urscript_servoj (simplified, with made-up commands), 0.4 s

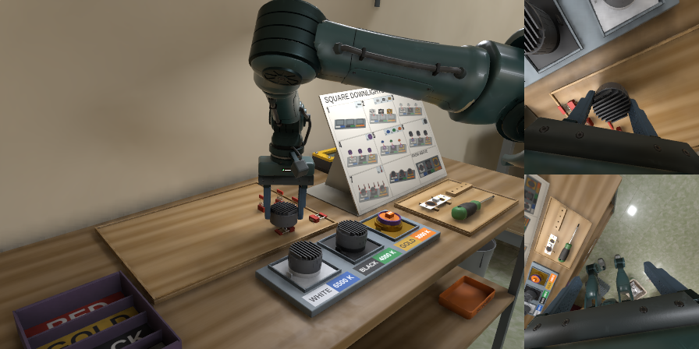R joints 117 36 -92 105 -65 97 -109, 399 -119 312, 0 0 -100, 0 -100 0, 110. L joints 29 105 -59 106 -85 59 10, 290 535 52, 1 0 -100, -10 99 0, 58. Torso joints 398. Base. Camera -494 521 447, 93 7 -37, 8 -100 1
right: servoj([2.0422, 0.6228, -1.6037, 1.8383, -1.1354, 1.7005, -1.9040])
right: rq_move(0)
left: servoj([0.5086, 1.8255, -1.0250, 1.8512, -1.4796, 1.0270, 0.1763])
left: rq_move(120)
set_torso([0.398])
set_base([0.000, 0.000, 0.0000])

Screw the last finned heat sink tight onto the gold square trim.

right: servoj([2.0434, 0.6226, -1.6028, 1.8368, -1.1341, 1.7021, -1.9047])
left: servoj([0.5746, 1.8720, -1.0050, 1.8771, -1.4375, 1.1073, 0.1594])
left: rq_move(134)
set_base([0.000, 0.000, -0.0005])
